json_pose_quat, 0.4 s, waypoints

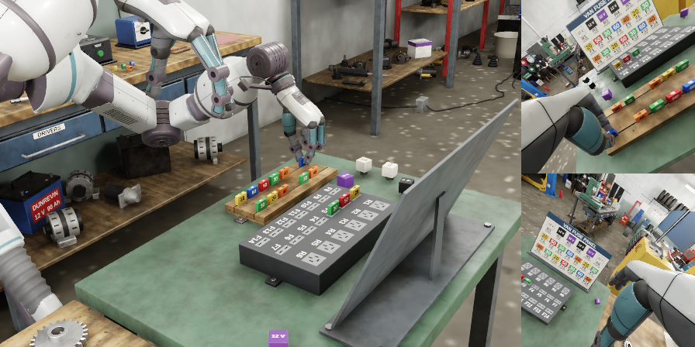R 652 70 365, 0 0 -100, 100 0 0, 119, tips 21 -14 152, 30 130 154, 6 130 155. L 524 587 45, 0 0 -100, -100 4 0, 0, tips 21 -46 153, 24 -70 155, 9 -54 91. Base. Camera 1252 -545 620, -55 72 -42, 81 59 -5
{"right": {"position": [0.652, 0.070, 0.365], "rotation": [0.001, -0.707, -0.707, 0.001], "gripper": 0.119, "thumb": [0.021, -0.014, 0.152], "index": [0.030, 0.130, 0.154], "middle": [0.006, 0.130, 0.155]}, "left": {"position": [0.524, 0.587, 0.045], "rotation": [0.001, -0.693, 0.721, 0.002], "gripper": 0.000, "thumb": [0.021, -0.046, 0.153], "index": [0.024, -0.070, 0.155], "middle": [0.009, -0.054, 0.091]}, "base": [0.000, 0.000, 0.000]}

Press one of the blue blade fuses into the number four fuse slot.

{"right": {"position": [0.653, 0.070, 0.365], "rotation": [0.000, -0.707, -0.707, 0.000]}, "left": {"position": [0.524, 0.587, 0.070], "thumb": [0.023, -0.061, 0.148], "index": [0.027, -0.055, 0.150], "middle": [0.009, -0.053, 0.084]}}
